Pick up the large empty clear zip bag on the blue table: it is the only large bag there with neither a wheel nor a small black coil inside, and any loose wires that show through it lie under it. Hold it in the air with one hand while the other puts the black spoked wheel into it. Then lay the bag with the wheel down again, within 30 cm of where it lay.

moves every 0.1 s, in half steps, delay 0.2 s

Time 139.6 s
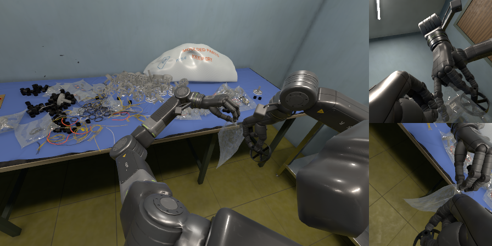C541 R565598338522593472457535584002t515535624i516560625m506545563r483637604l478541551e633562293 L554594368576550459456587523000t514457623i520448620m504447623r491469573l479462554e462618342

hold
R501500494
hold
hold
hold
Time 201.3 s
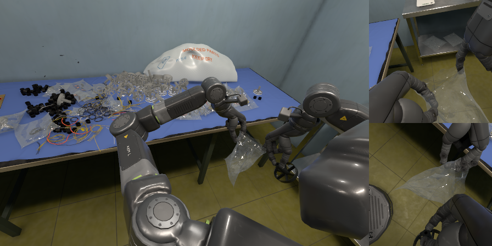C541 R583604328515583446468556577002t516535624i516560625m506545563r487632609l478541551e644567287 L559612359513590458416487448015t516454622i522444623m506406627r490463559l479462554e463598348

Lm498487498
Lm498488498
Lm498488497
Lm497488497
Lm497488497
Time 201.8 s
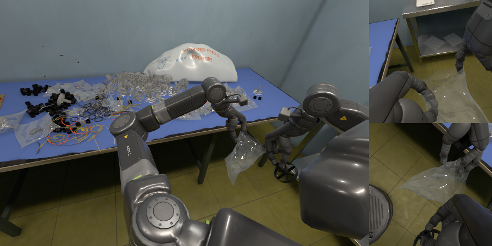C541 R583604328515583446468556577002t516535624i516560625m506545563r487632608l478541551e644567287 L559612359513590458416487448019t516454622i522444623m507396626r490463559l479462554e463598348

Lm497488497
Li499511495m497488497
Lm497488496
Lm497488496
Li498511495m497488496
Lm497488496
Lm497488496
Li499511495m497488495
Lm497488495
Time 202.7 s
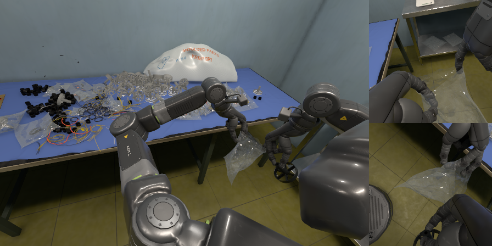C541 R583603328515583446468556577002t516535624i516560625m506545563r487632608l478541551e644567287 L559612359512590458416487448023t516453621i521442623m507387625r490463559l479462554e463598348

Lm497488495
Li499511495m497488495
hold
Lm496488495
Li499511495m496488495
